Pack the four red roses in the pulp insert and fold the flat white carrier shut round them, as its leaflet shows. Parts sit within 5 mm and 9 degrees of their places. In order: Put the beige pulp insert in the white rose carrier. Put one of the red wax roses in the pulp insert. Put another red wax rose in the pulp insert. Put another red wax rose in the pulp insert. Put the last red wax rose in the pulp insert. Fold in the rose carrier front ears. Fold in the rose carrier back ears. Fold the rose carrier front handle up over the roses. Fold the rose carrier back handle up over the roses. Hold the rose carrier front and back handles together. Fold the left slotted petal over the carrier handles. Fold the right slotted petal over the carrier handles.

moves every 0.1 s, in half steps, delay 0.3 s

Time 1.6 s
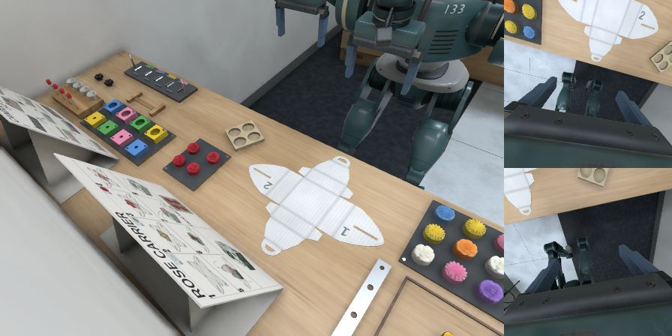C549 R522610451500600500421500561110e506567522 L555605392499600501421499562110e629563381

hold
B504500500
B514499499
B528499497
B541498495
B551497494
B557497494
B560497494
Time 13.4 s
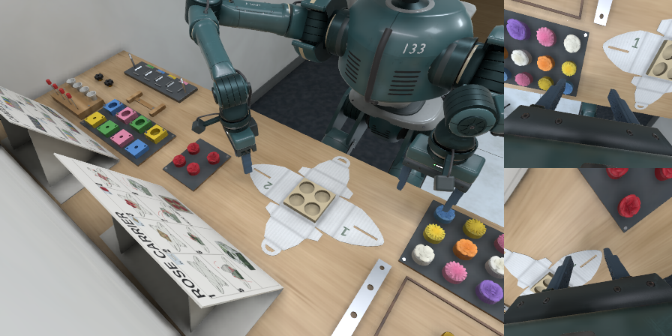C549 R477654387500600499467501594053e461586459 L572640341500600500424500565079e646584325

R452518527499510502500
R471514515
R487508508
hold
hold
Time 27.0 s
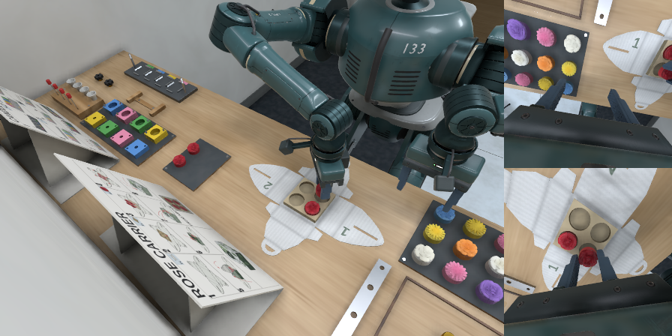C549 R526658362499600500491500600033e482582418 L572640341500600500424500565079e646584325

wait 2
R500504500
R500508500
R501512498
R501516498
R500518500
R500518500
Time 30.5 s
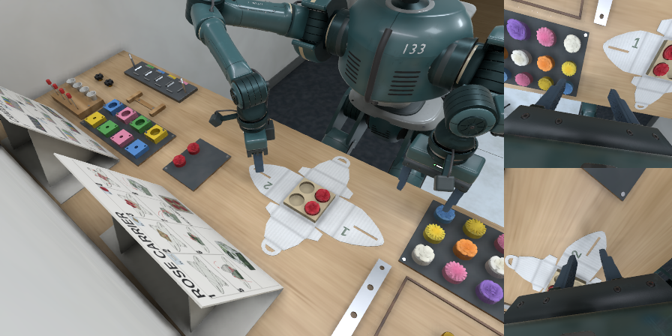C549 R487654385501600500491500600045e463583455 L572640341500600500424500565079e646584325

R405500553
R406502554
R412506551e502514543
R425514543e503508533
R442516532e501512522
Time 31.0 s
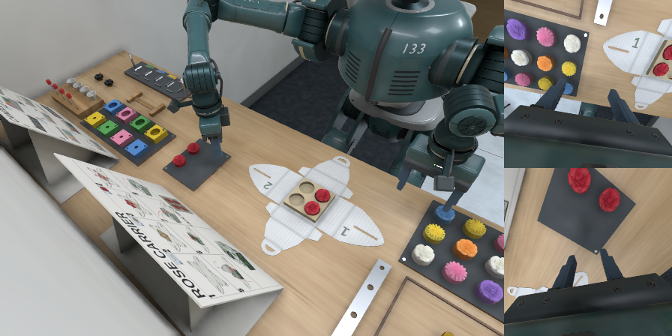C549 R461654400500600500491500600045e460589475 L572640341500600500424500565079e646584325

R460516522
R479512512
hold
hold
hold
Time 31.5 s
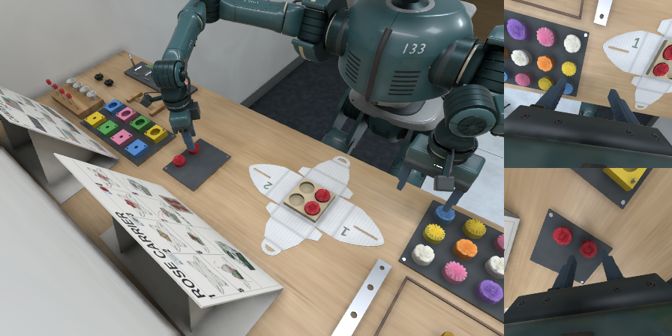C549 R442657411500600500490500600045e460593483 L572640341500600500424500565079e646584325

hold
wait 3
R503502499
R503508499
R503518499
R503524499
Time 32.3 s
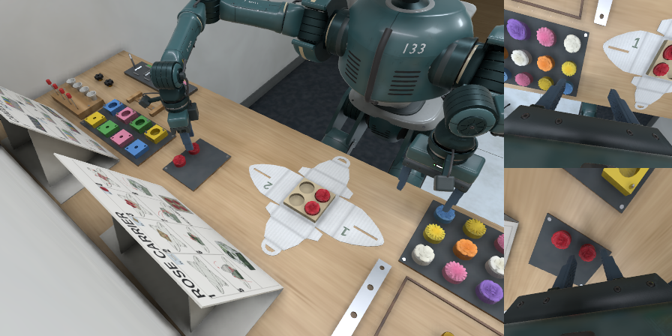C549 R441658411500600500491500600045e460593483 L572640341500600500424500565079e646584325

R503522499
R501518498
R500510500
R500504500
hold
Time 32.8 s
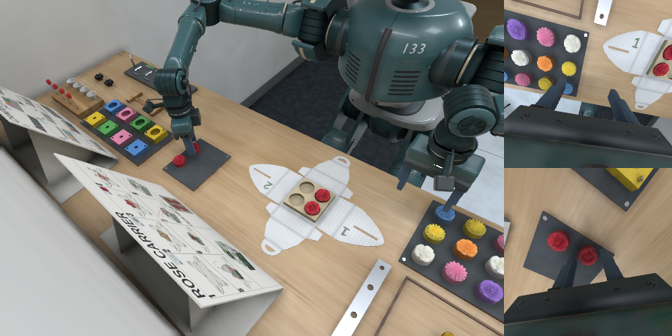C549 R442663411500600500490500600045e460595483 L572640341500600500424500565079e646584325

R500500500500500500485
hold
hold
hold
hold
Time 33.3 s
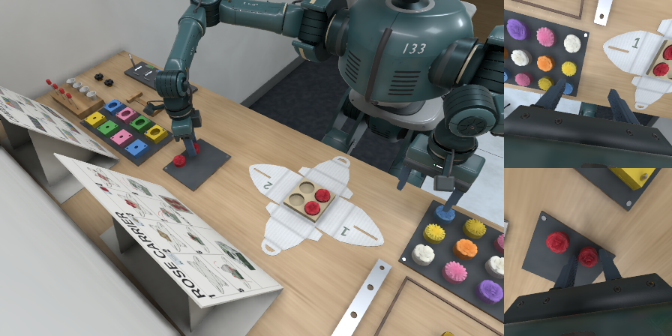C549 R442664411500600500490500600037e460595482 L572640341500600500424500565079e646584325

R500500500500502500494
hold
hold
R503490499
R506478496
R521466484
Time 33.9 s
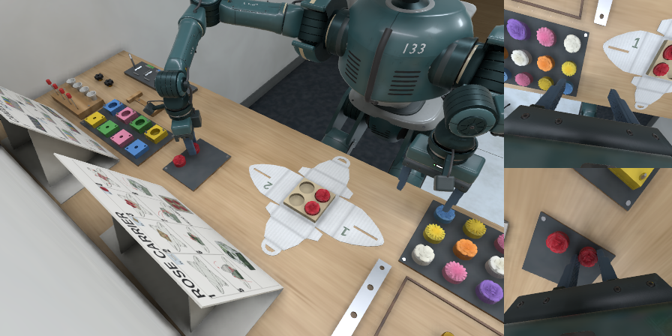C549 R442664411500600500491500600033e460595482 L572640341500600500424500565079e646584325

R540460472
R560468458
R575480446e501472456
R583490440e502472441
R585498439e503478437
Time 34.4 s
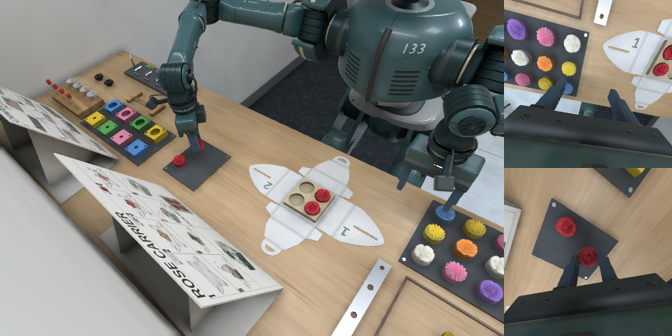C549 R448656407500600500491500600033e460593481 L572640341500600500424500565079e646584325

R585502439e505484434
R585502439e509486429
R584502439e513484428
R584502439e518488421
R586502437e523490419
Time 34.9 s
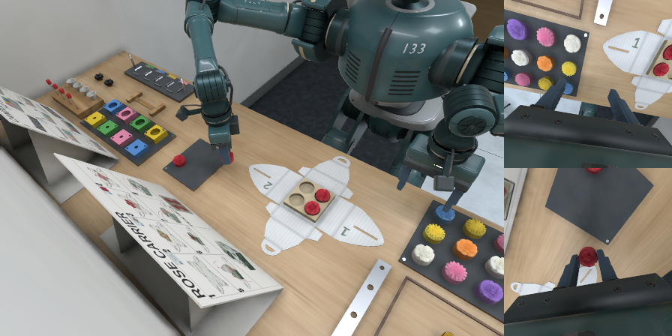C549 R471655390499600500492500600033e461586465 L572640341500600500424500565079e646584325

R584502439499498497500e528490421
R582504442
R579506445
R571510449500500500500
R560512456
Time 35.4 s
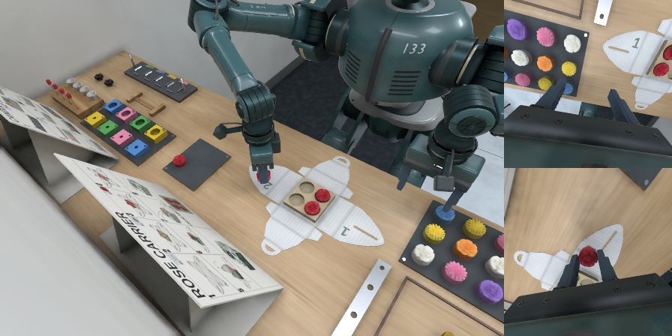C549 R494655373500600500491500600033e466583443 L572640341500600500424500565079e646584325

R543512469
R526508482
R512504491
hold
hold
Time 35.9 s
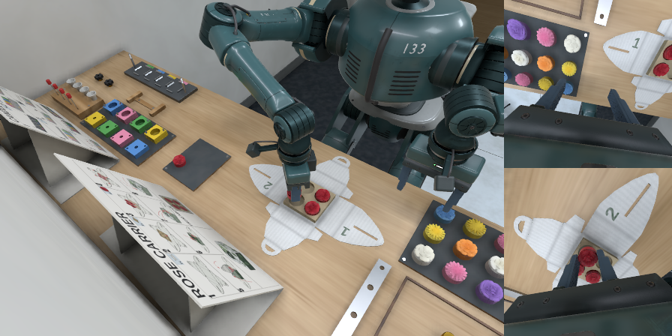C549 R510658362500600500491500600033e475584425 L572640341500600500424500565079e646584325

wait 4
R500502500
R499508502
R499514502
R499518502
R502518501
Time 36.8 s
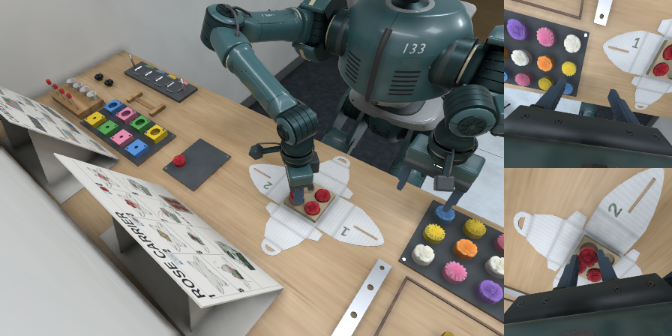C549 R511658361500600500491500600033e476584424 L572640341500600500424500565079e646584325

R502518501
R500514500
R500508500
R500504500
hold
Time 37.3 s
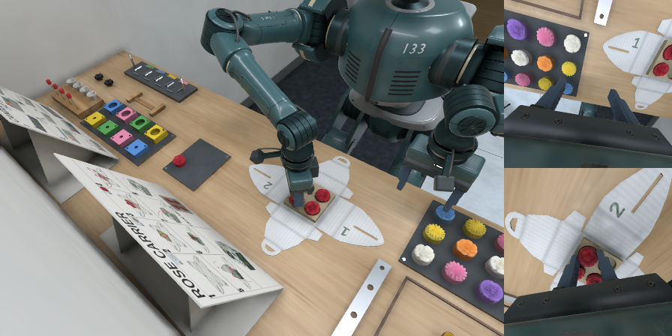C549 R511663361500600500491500600033e476587424 L572640341500600500424500565079e646584325

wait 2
R500500500500500500509
hold
R500500500500500500510
R500500500500500500505
hold
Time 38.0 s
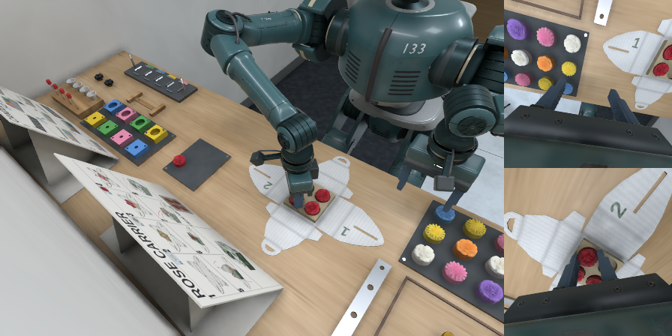C549 R511664361500600500491500600033e475587423 L572640341500600500424500565079e646584325

R500494500
R496484501
R483468507
R467456516500500500503e489474532
R443460528
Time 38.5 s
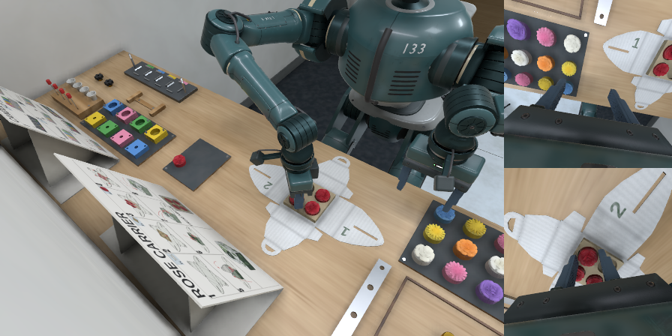C549 R511663361500600500491500600039e475587423 L572640341500600500424500565079e646584325

R421472537
R406486543
R401496545
R400500547e471508570
R398500548500500500503e476506566
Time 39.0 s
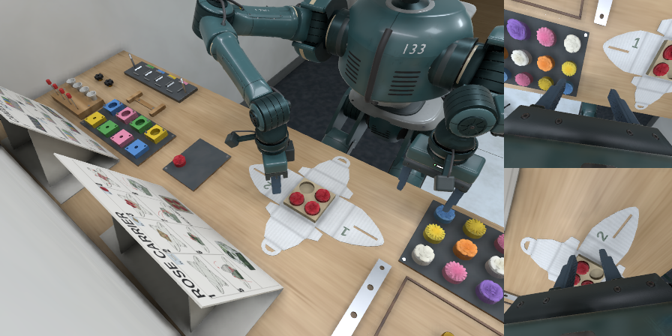C549 R496654368500600500491500600042e470583434 L572640341500600500424500565079e646584325

R398500546
R400502547
R400500547
R398500546
R401500545e495510538
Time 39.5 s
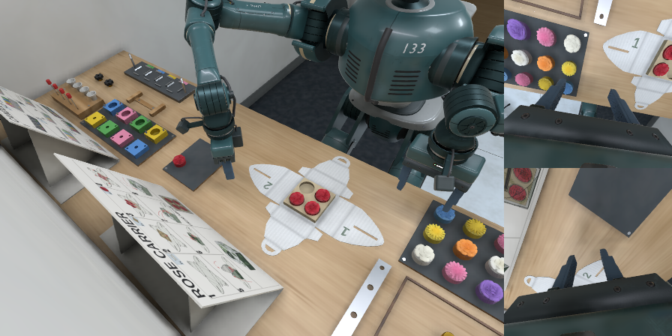C549 R469654381501600500491501600045e462586453 L572640341500600500424500565079e646584325

R403502546e497508533
R414508539
R426518535
R449518524
R469514515499500502500
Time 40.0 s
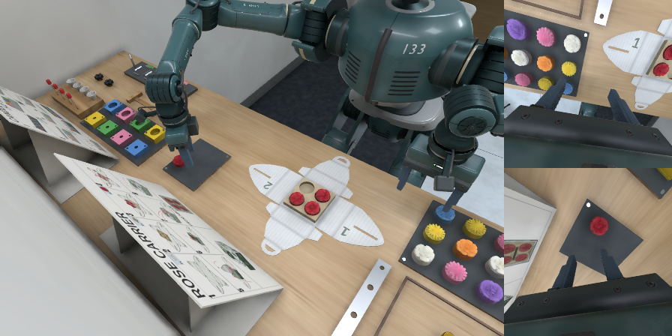C549 R442654394501600500491500600045e460590466 L572640341500600500424500565079e646584325

R487508506
hold
hold
hold
hold
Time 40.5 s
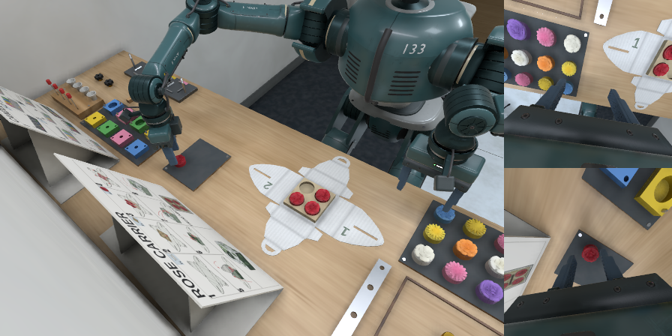C549 R432658399500600500490500600045e459593468 L572640341500600500424500565079e646584325

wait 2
R502504501
R503508503
R504516506
R504524506
R503524503
R502518501
hold
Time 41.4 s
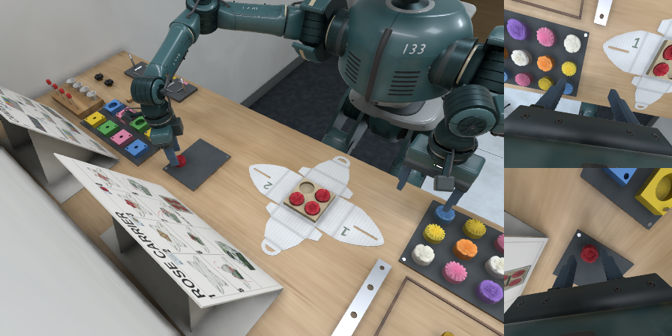C549 R432660400500600500491500600045e459594469 L572640341500600500424500565079e646584325

R500504500
R500502500500500500485
R500500500
hold
hold
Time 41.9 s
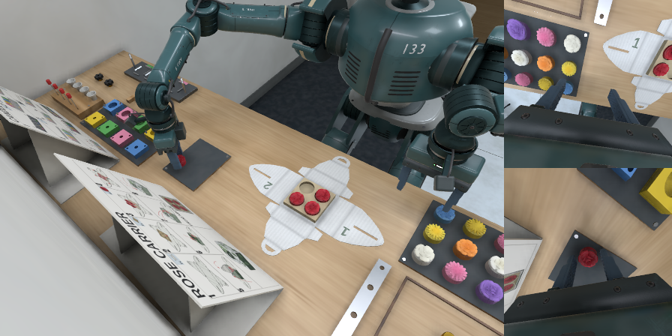C549 R433664400500600500491500600045e458595469 L572640341500600500424500565079e646584325

hold
R500500500500500500494
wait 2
R503490499
R510476497
R529464491
R551460482e505474498
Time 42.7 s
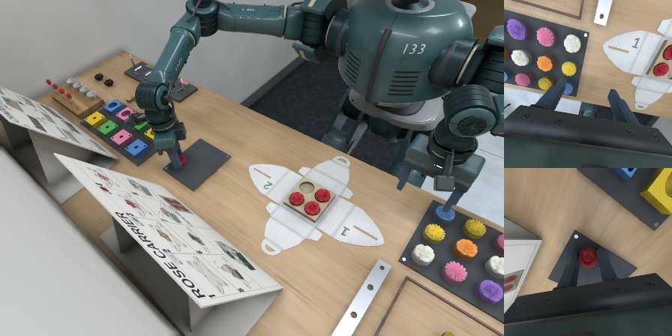C549 R433664400500600500491500600033e458595469 L572640341500600500424500565079e646584325

R575468474
R592480467
R599494465
R602500464
R605502463e508480458
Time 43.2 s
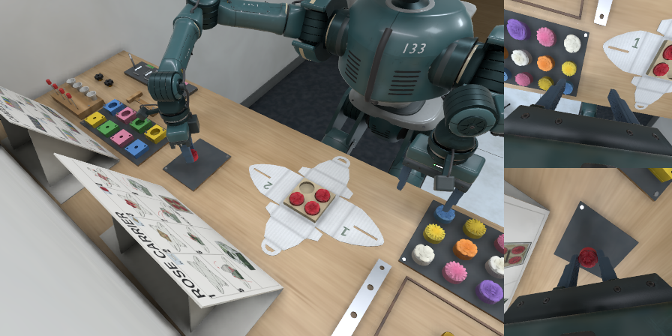C549 R446655395500600500491500600033e459591469 L572640341500600500424500565079e646584325

R605502463
R604500465
R604502465501500498500
R605502463
R602502464e527482431
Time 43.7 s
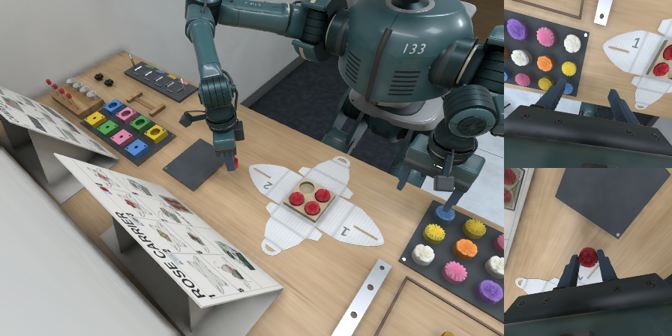C549 R474655385499600500491500600033e461586459 L572640341500600500424500565079e646584325

R599504465
R599504467
R589510470
R575514474
R554512481
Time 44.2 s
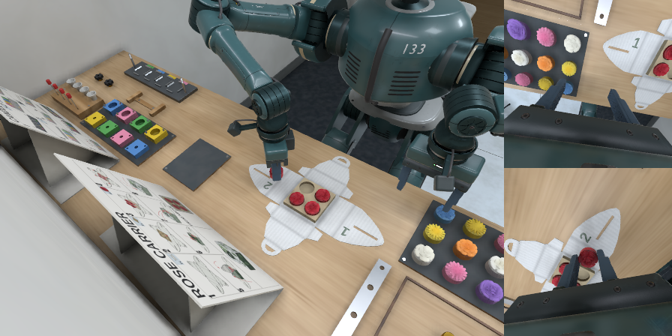C549 R500655376500600500491500600033e467582441 L572640341500600500424500565079e646584325

R534508489
R517504493
hold
hold
hold
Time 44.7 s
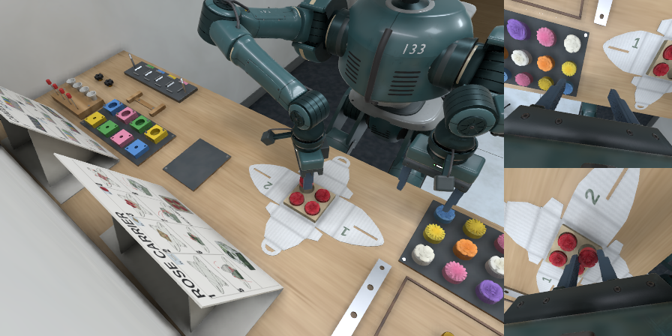C549 R518658370500600500491500600033e474582428 L572640341500600500424500565079e646584325

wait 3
R498504499
R498508499
R500514500
R500518500
R500518500e505502491
R500518500
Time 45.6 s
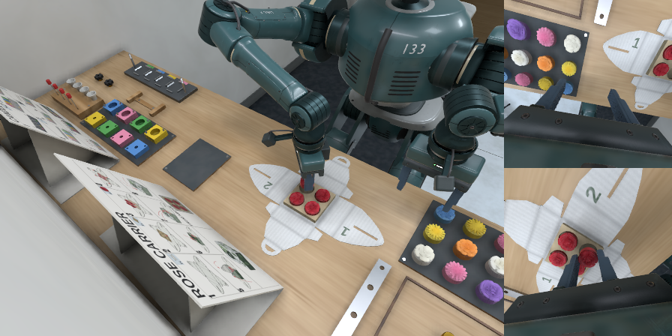C549 R518659370500600500491500600033e475583427 L572640341500600500424500565079e646584325

R501512498
R500508500
R498504499
hold
R500500500
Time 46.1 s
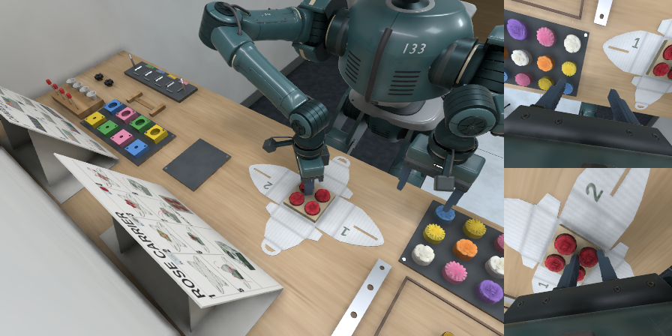C549 R518664370500600500491500600033e475584426 L572640341500600500424500565079e646584325

hold
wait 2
R500500500500500500508 L492510506499500497500
R500500500500500500510 L483522513498500495500
R500500500500500500504 L466538524494500492500
L454550533491498490500e403476491
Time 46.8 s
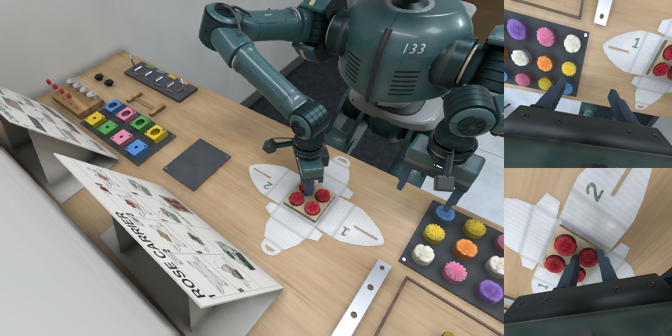C549 R518664370500600500491500600034e475584426 L572640341500600500424500565079e646584325

R500494500 L448558539491498490500
R497486503502498501508 L447558541494500494500
R494478511502490501500 L457556536
R490472522502480501518 L470550525
R483472541506464502500 L483538513
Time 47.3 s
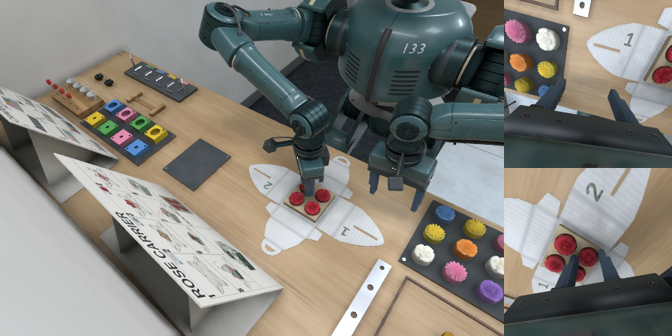C549 R518664370500600500491500600038e475584426 L563651348508599493424510564079e626580322

R475480557507450505514 L494524504
R472486566509440505500 L499512502500500500500
R471488568509438505513e481492548
R468496565509444505500
R468504561507452505503
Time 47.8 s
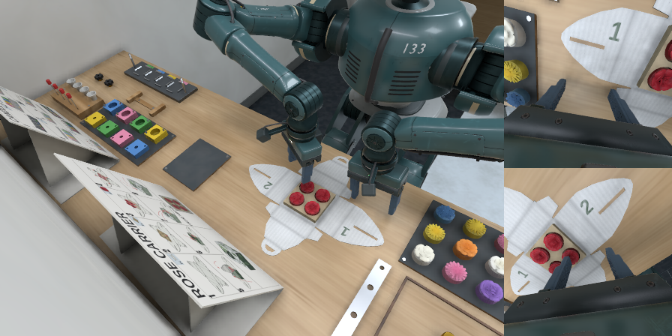C549 R513657380497600504460495591068e471582433 L555664354509599492424512564079e611584322

R471522545506466502500
R478536531504480501500
R488536515
R496526505
hold
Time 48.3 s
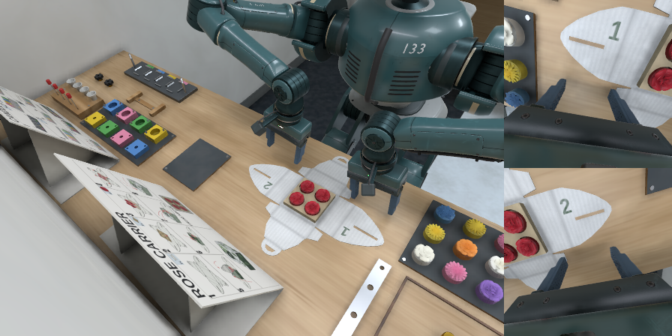C549 R506659396491599507425489565080e465582446 L555664354509599492424512564079e611584322

R501504498
R501500498
hold
hold
hold
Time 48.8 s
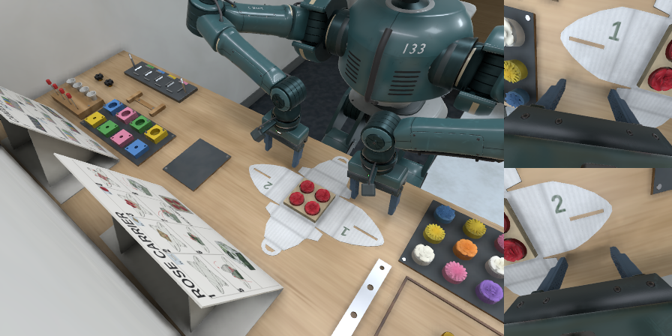C549 R505664397491599508424488564080e464586447 L555664354509599492424512564079e611584322

hold
R500502500 L501502498
R503506499 L501504496
R505510498 L499506496
R507512498 L499508496
R504510499 L499506497500502500500
hold
R500502500
